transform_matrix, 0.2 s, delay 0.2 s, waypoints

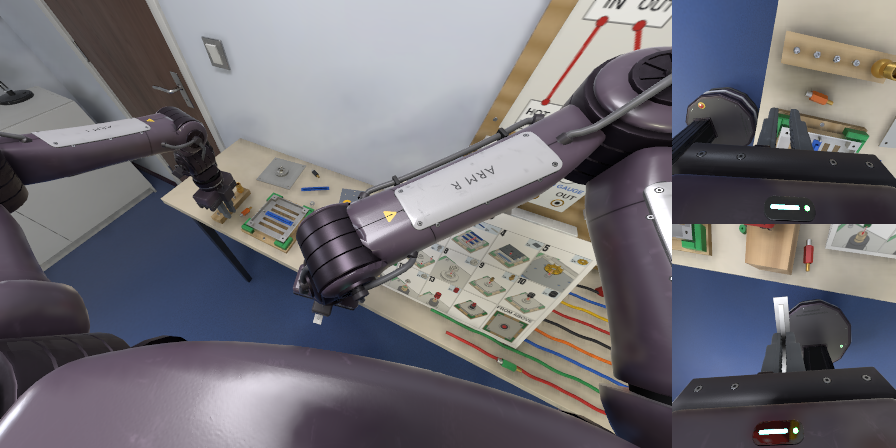R 277 64 151, 15 13 -98, -7 -99 -14, 5. L 510 416 81, 0 0 -100, 99 -17 0, 14. Base. Camera 128 16 630, 58 9 -81, 16 -99 0
right matrix: 0.987 -0.067 0.146 0.277 -0.086 -0.988 0.128 0.064 0.136 -0.139 -0.981 0.151; gripper: 0.005
left matrix: 0.171 0.985 0.003 0.510 0.985 -0.171 -0.001 0.416 -0.001 0.004 -1.000 0.081; gripper: 0.014
base: 0.000 0.000 0.000

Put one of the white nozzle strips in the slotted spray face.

right matrix: 0.987 -0.067 0.146 0.276 -0.086 -0.988 0.128 0.063 0.136 -0.139 -0.981 0.151; gripper: 0.000
left matrix: 0.172 0.985 0.016 0.510 0.985 -0.172 0.002 0.415 0.004 0.015 -1.000 0.082
base: 0.054 0.098 -0.057
